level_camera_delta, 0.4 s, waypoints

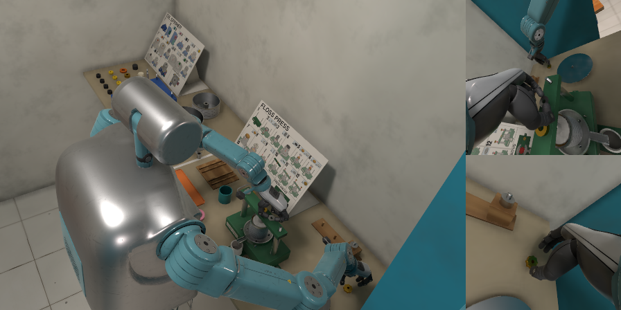R 519 1211 717, 0 100 0, 99 0 10, 44, tips 15 17 124, 24 76 125, 7 77 125. L 235 1080 859, 0 100 0, -94 0 33, 10, tips 18 -29 107, 18 -64 108, 6 -44 65. Base. Camera 1264, 7 68 73, 100 -10 0

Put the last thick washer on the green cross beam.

R500500500t500500500i500500500m500500500 L520463466500471500490t500498499i500504498m500500499 B500501500
